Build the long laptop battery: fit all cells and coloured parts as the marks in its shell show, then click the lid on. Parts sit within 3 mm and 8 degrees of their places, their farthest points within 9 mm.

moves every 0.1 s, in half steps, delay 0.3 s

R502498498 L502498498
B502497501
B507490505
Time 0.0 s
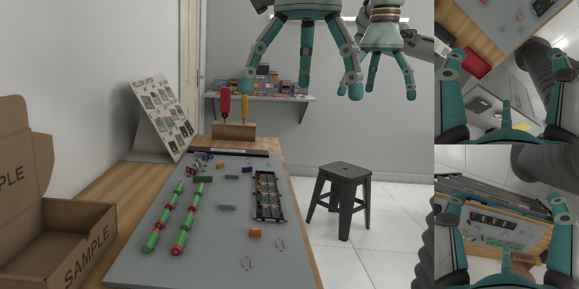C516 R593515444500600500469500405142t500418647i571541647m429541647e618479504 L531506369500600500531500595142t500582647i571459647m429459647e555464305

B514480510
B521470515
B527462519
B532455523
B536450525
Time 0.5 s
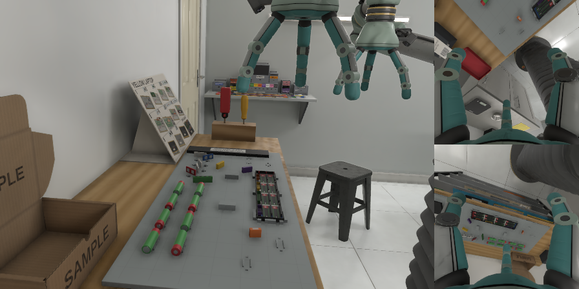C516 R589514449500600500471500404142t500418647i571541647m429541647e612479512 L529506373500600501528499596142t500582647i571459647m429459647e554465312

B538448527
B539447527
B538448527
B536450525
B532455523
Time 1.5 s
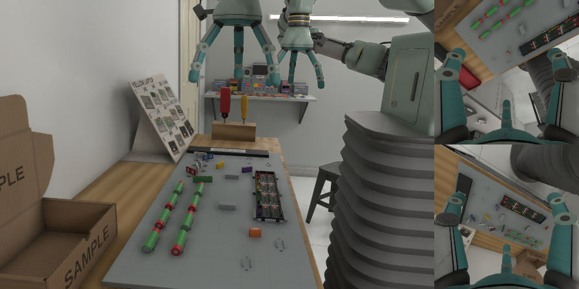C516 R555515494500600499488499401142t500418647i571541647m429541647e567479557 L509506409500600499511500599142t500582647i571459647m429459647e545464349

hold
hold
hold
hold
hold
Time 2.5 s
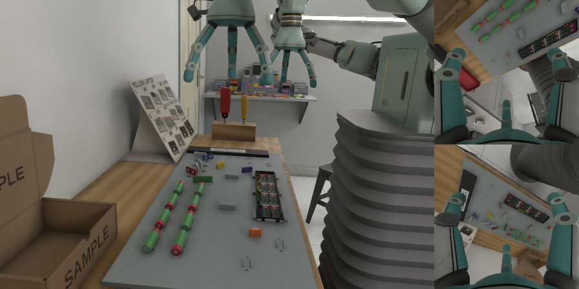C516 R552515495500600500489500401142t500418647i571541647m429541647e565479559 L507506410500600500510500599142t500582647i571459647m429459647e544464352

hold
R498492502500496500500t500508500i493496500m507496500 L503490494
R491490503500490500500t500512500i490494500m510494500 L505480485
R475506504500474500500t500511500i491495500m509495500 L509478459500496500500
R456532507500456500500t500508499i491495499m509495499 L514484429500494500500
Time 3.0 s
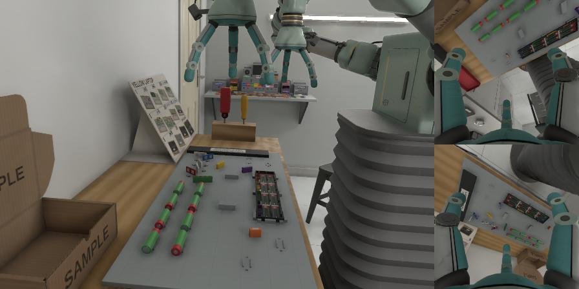C516 R552515495500600500490500401142t500420647i569540647m431540647e565479559 L507506409500600500510500599142t500582647i571459647m429459647e544464352

R431562512500434500500t500506500i491495500m509495500 L519492394500490500500
R410582515500416502500t500505500i491495500m509495500 L522496366500490500500
R398596517500406502500t500506500i490494500m510494500 L524498350500488500500
R395600518500400502500t500507500i490494500m510494500 L527498344500488500500
R395602520500398502500t500508500i490494500m510494500 L529502347500488500500
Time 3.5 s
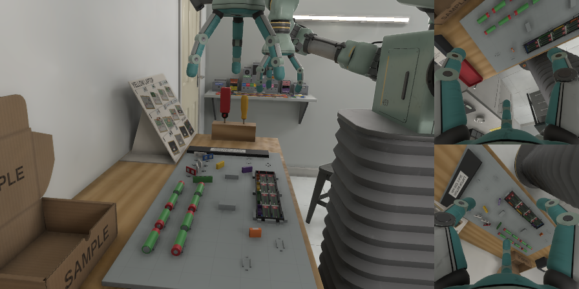C516 R541523497501600500527499404109t500435647i553531647m447531647e565482560 L510503392500600500505500600142t500582647i571459647m429459647e553464339

R393602520500398502500t500508500i490494500m510494500 L528506353498488500500
R393602520500398502500t500508500i490494500m510494500 L524512372498490500500
R393604520500398502500t500508500i490494500m510494500 L518512398498492500500
R393606522500400502500t500508500i489494500m511494500 L512510433498494500500
R397606520499404504500t500511500i489494500m511494500 L508504465
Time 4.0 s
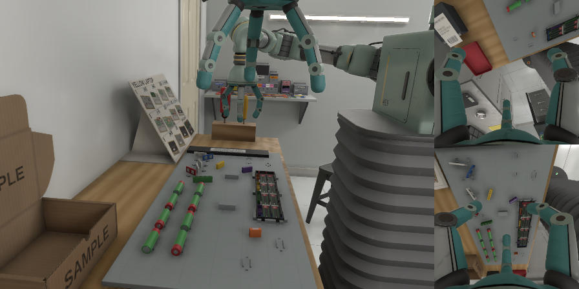C516 R516547501501600500587499451078t500447647i538522647m462522647e559491556 L516504358500600500496500600142t500582647i571459647m429459647e571468320

R412596517499416504500t500512500i489494500m511494500 L504500489
R430582514499432504500t500512500i489494500m511494500
R454554508500454502500t500512500i495497500m505497500 L504496503
R475530504500474502500t500513500i495497500m505497500
R492510501t500513500
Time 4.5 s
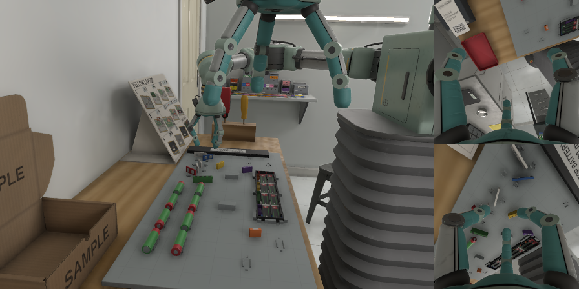C516 R494569505501600500598499518043t500464647i522513647m478513647e551500546 L517506349500600500493500600142t500582647i571459647m429459647e575470316

Rt500503499i494496498m506496498
Rt500508496i486492493m514492493
Rt500503499i497498499m503498499
R502498502t500508498i494497497m506497497
Rt500510497i492495496m508495496
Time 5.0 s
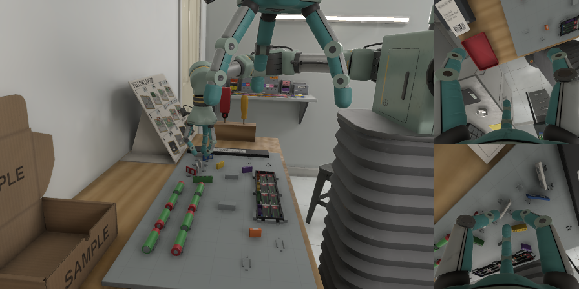C516 R491574506500600500596500529019t500478645i513507645m487507645e550503544 L517506349500600500493500600142t500582647i571459647m429459647e575470316

Rt500497501i505503502m495503502
R504496501t500495503i509505504m491505504 L504496503
R506494503 L506494503
hold
L506494503
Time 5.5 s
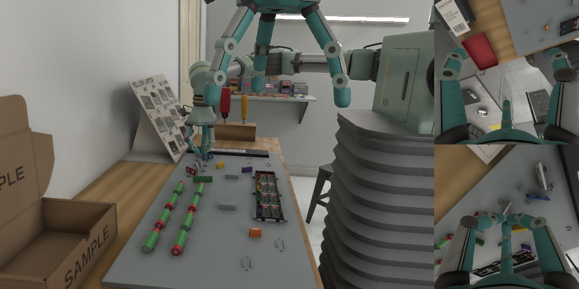C516 R491574506500600500596500529015t500482645i512507645m488507645e550503544 L517506349500600500493500600142t500582647i571459647m429459647e575470316

hold
hold
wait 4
R502510502
R500522502
R500532502
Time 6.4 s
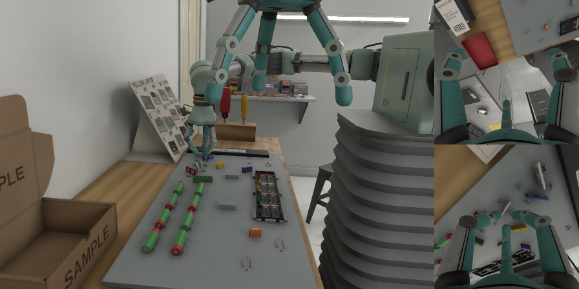C516 R491573506500600500596500529022t500481647i516509646m484509646e550502544 L517506349500600500493500600142t500582647i571459647m429459647e576470316

R500532502
R502526502
R502520502
hold
hold
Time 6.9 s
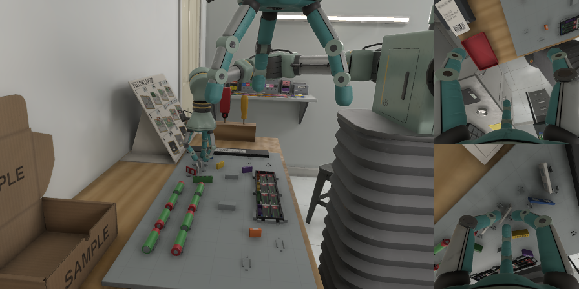C516 R491580506500600500596500529022t500481647i516509646m484509646e549506543 L517506349500600500493500600142t500582647i571459647m429459647e576470316

R504498501
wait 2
R504498503498502502500t500504500i497499500m503499500
Rt500505500i496498500m504498500
Rt500505500
Rt500505500i496498500m504498500
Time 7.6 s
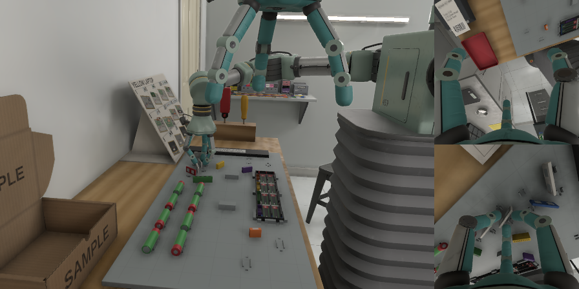C516 R491581506500600500596500529021t500482647i516509646m484509646e549507543 L517506349500600500493500600142t500582647i571459647m429459647e576470316

Rt500505500i496498500m504498500
R502496500t500503500i496498500m504498500
R502484500t500504498i495497497m505497497
R502470500t500509495i489493493m511493493
R504454501500498500500t500511493i489492492m511492492
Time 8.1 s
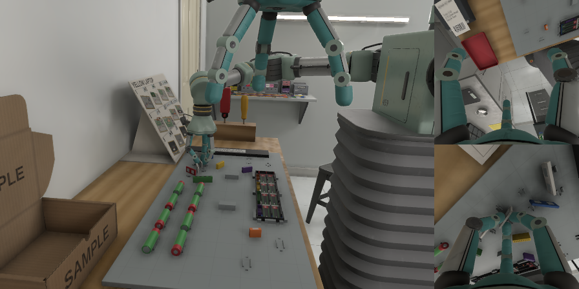C516 R491581506500600499596501528008t500489647i511507647m490507647e550507543 L517506349500600500493500600142t500582647i571459647m429459647e576470316

R509446495502496500500t500510495i493494495m507494495
R522454481504488501500t500510495i493493496m507493496
R539468460506476499500t500512494i492492495m508492495
R562484434511460498500m508492494
R583492409514446498500t500511494m507492494
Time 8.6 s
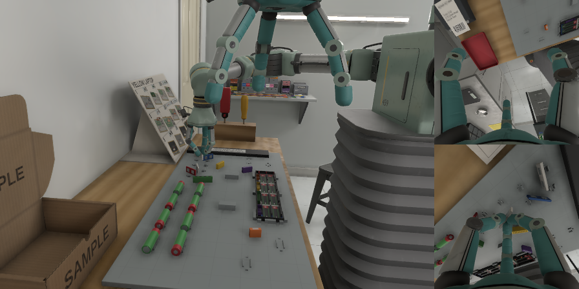C516 R492573505499600500595500531002t500490646i507505644m494505644e550502544 L517506349500600500493500600142t500582647i571459647m429459647e576470316

R598498391517436497500t500510495i494493495m506493495
R606498385519430495500i492494495m508494495
R608498381520428491500t500509495
R610498381520428489500i493494495m507494495
R608502383520430487500t500509496
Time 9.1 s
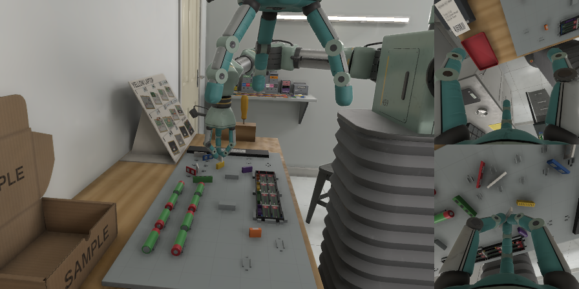C516 R509571485499599511575494566002t500490646i506505644m494505644e546496537 L517506349500600500493500600142t500582647i571459647m429459647e576470316

R603506390519434485500t500508496i493495496m507495496
R590512404517444487500
R574514424514454488500
R549510450510470492500i494495496m506495496
R527504472505484495500
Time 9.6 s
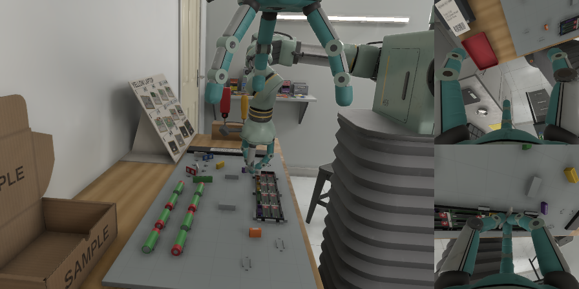C516 R532572460498597526530476592002t500490646i506505645m494505645e539492510 L517506349500600500493500600142t500582647i571459647m429459647e575470316

R512500492500494498500e498512486
Rt500507496i495495496
hold
R502498500
hold
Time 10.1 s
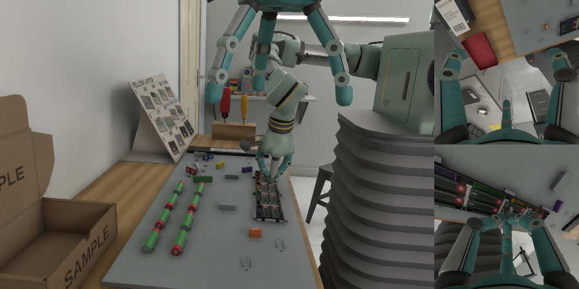C516 R539574453497595530515471594002t500490646i506505645m494505645e538493501 L517506349500600500493500600142t500582647i571459647m429459647e575470317

Rt500509495i493495495m507494495
Rt500510495i492494495m508494495
hold
Rm508494494
hold
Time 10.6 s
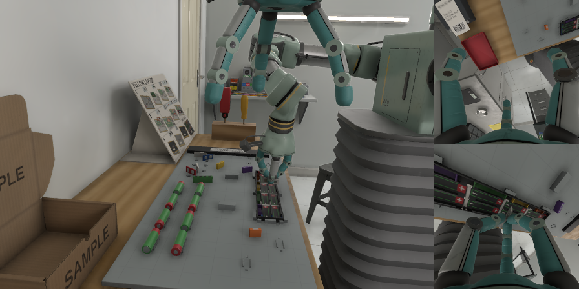C516 R539574452497595530515471594002t500490646i506505644m494505644e538493501 L517506349500600500493500600142t500582647i571459647m429459647e575470316

hold
R502504502498500500500i491494495
R499512504498502500500
R499518504498502502500
R499520504
R502516502
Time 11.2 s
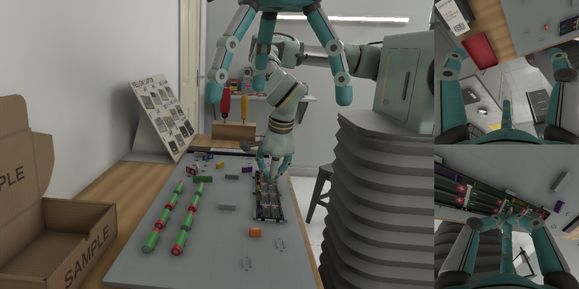C516 R539575453498596529516472595002t500490646i506505644m494505644e538494501 L517506349500600500493500600142t500582647i571459647m429459647e575470316

R504512503498500500500
R506508501496498497500
R508506503495496495500
R506504503494496491500
R502502500492498488500
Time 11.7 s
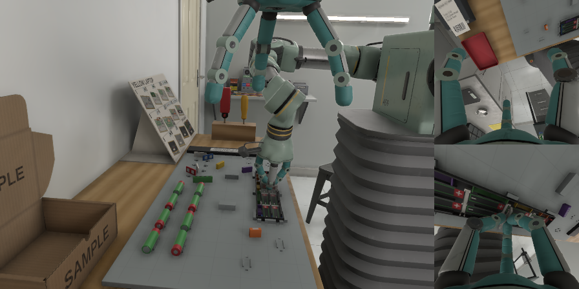C516 R538579453498596528516473595002t500490646i506505645m494505644e538497502 L517506349500600500493500600142t500582647i571459647m429459647e575470316

R499502496492498488500i492494494m508494495
R499504494489494492500
R498504498478496500500
R501502506466498506500m508493495
R502504514458500509500
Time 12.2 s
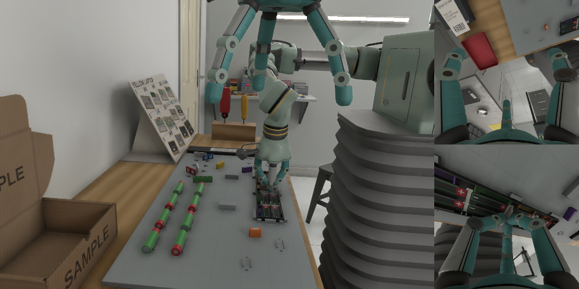C516 R538580452504597522511477597002t500490646i506506644m494506644e538499505 L517506349500600500493500600142t500582647i571459647m429459647e575470316

R505506519456500507500
R503504515469500505500
Ri492493495
hold
hold
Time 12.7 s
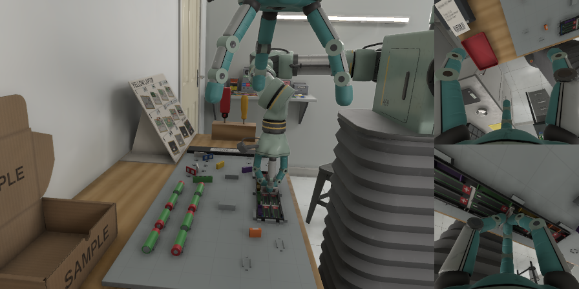C516 R538581454500600495511505599001t500491646i506506644m494506644e542506525 L517506349500600500493500600142t500582647i571459647m429459647e575470316

hold
hold
Rt500507497i494495496m506495496
Rt500502499i498498499m502498499
Rt500499500i501500500m499500500
